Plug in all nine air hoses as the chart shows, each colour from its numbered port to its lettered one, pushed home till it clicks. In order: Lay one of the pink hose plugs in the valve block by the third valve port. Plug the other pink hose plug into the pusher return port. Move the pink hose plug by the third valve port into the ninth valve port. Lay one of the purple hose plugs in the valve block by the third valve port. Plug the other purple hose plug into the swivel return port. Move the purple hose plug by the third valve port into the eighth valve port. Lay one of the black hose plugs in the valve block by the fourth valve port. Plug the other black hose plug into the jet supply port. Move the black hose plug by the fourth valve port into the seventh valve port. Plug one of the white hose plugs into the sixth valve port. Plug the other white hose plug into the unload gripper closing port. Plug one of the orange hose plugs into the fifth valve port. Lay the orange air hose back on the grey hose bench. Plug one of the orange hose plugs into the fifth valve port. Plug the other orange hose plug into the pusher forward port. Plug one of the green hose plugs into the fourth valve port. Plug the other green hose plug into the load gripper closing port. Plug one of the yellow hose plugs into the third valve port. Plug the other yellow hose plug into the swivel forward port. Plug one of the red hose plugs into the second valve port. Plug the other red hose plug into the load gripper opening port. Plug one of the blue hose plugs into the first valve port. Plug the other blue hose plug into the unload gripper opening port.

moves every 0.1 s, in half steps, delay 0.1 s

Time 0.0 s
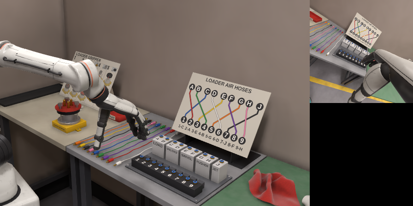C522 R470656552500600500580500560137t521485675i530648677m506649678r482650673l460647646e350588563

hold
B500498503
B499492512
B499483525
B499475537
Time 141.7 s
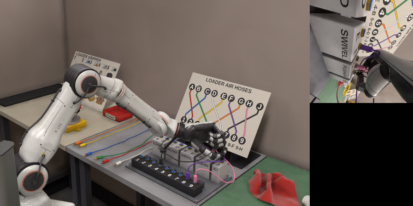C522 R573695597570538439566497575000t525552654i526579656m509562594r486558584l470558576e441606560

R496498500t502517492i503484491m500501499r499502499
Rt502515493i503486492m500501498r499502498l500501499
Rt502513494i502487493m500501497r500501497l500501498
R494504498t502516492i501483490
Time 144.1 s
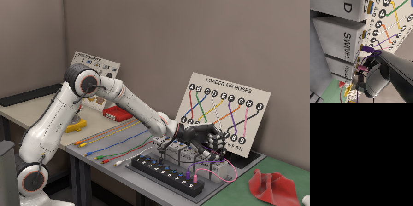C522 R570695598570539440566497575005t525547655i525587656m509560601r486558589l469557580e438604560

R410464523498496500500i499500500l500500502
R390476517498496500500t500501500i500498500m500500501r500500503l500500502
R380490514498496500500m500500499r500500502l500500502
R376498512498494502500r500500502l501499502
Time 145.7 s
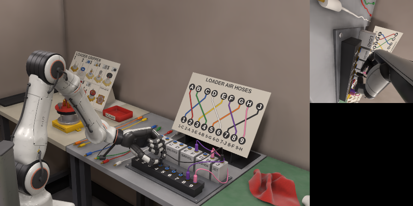C522 R512706603577539450555500584008t525546655i525588657m509562605r486557594l470555585e413593554

hold
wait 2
R502500500
hold
hold
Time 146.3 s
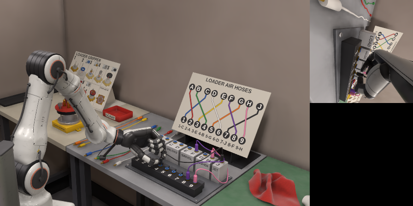C522 R512706603577539450554500584008t525546655i525588657m509562605r486557594l470555585e413593554

hold
Rt500505500i501494500
R500498498
Ri500494500
Rt499498500i500494500
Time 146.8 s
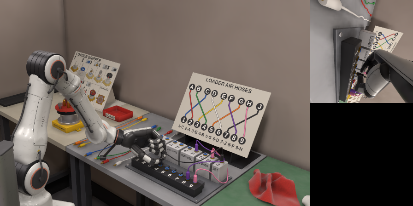C522 R512706603577539450554500584001t525550655i526583657m509562605r486557594l470555585e413593554

Ri500494500
Rt499499500i500499499
Rt501510496i502492494m500500498r500500498l500500498
Rt502518492i503485490m500499495r500500496l501500496
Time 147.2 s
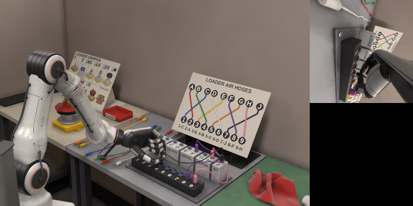C522 R512706603577539450554500584001t524548655i526579657m509562605r486557594l470555584e413593554

Rt502513494i502489494r500500496l501501496
Rt501512495i502489495m500500495r500500496l501501496
R500496500m500500495r500500496l501501496
Rr500500496
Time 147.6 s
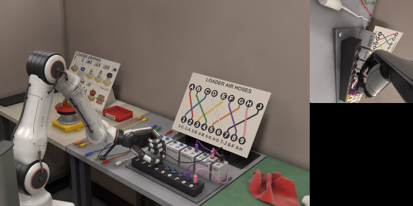C522 R512706603577539450554500584000t524551654i526578656m509561599r486557589l470556579e413593554

R500492500t502513494i503488493m500500496r500501496l500501497
R500484500t502516492i503486491m500500496r500501496l500501497
R500470498t502518491i503483490m500500496r500501496l500501497
R500454498t502520489i503481488m500501496r499501496l500501497
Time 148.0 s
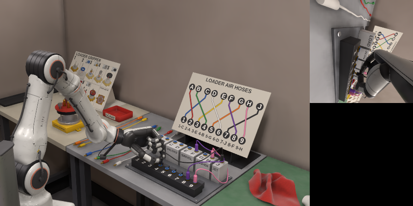C522 R512703604577539450554500584000t525551654i527578657m509561593r486558584l470558575e412592552

R504436496r499501497
R506420492m500502498r499502498l500501499
R520414480500502500500t503523488i504479486
R538420462t504525486i505477484m500501499r500502499
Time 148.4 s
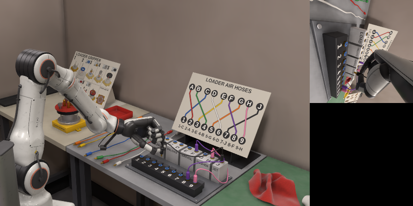C522 R514688602578539450554500584000t524551654i526578657m509563590r486559580l469559573e405589540

R557446443500504502500r500502499
R569480431
R565522437500502498500
R545558455500502498500
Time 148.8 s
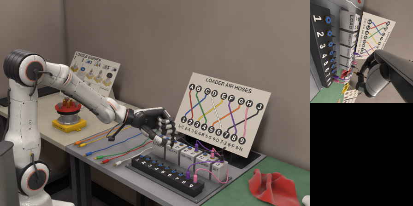C522 R526680590576539448556500583000t524551655i526578657m509564589r486561580l469559572e404588535

R524576476
R508574490
R502566494
R500552498
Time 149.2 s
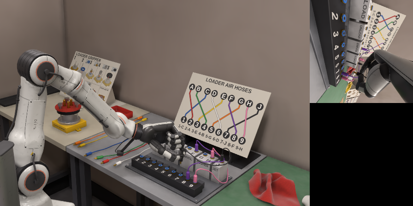C522 R531695585575539447557500582000t524551655i526578657m509564589r486561580l469559572e414591543

R498532500
R498514500
hold
Rt503521489i504480487m500501499r500501499l500501499
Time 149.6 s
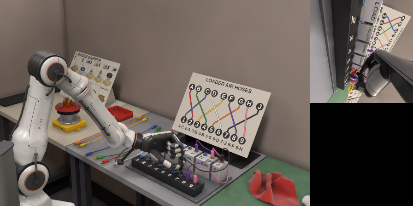C522 R532701585576539448557500582000t524551655i526578657m509564589r486561580l469559572e417592546

Rt502517491i503484490m500501497r499501497l500501498
Rt502512494i502488493m500501497r499501497
Rt502511495i502489494m500500499r500501499
R500502500m500500501r500500501l501500501
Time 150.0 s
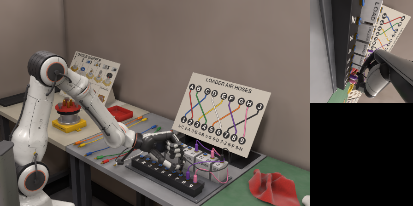C522 R532701585576539448557500582000t524551655i526578657m509565586r485562577l468560570e417592546

R500508502
R500510502
R500510500
R498510500t501512494i502488493m500499501l500499501
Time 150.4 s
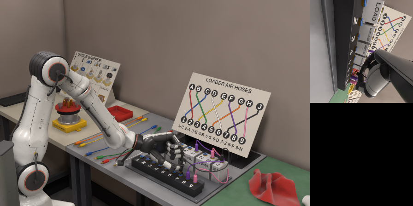C522 R532703585576539448557500582000t525551655i527578657m509565587r486562579l469560571e418593547

R498510500
R498508500t502513493i502487492
R498506498t502514493l501500500
Rt503516491i503484490
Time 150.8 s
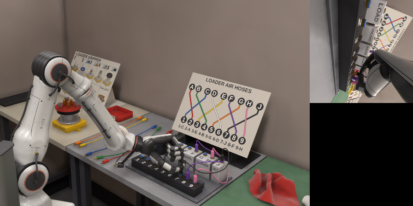C522 R532705585576539448557500582000t524551654i527578657m509564588r486562579l468559572e419593548

Rt503519490i504482488
Rt504522488i505479486
R498502500502500500500t504525486i505477484
R496506500504500498500
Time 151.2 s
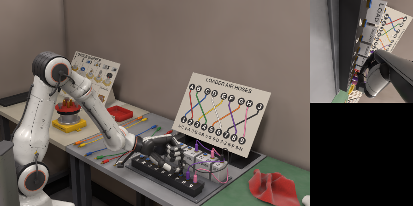C522 R532705585576539448557500582000t524551654i526578657m509564588r486562579l468560572e419593548

R496510498506500496500
R494514498
R494516498
R494516498
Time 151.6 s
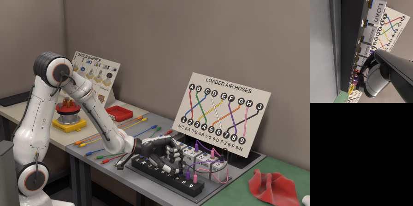C522 R531706585577539449557496582000t524552654i526578657m509564588r486562579l468560572e421594549

R494518498
R494522496
R494524496
R494526494
